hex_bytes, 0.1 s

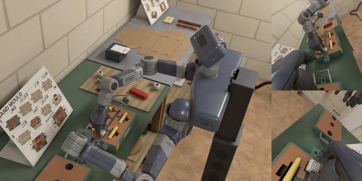R -90 1169 1163, 1 100 3, -39 3 -92, 14, tips 15 26 124, 15 65 125, 7 45 62, -10 43 56, -22 41 51. L -127 1046 934, 2 98 17, -7 17 -98, 96, tips 15 12 123, 21 -106 124, 4 -106 125, -13 -107 122, -28 -104 102. Base. Camera 2109, 4 61 79, 100 -7 0

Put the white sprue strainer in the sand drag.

7FE80381B8087F47FEFFF800800800800800800800800800800800800800800800800800800800800800000800800800800800800800800800800800800800800800800800800
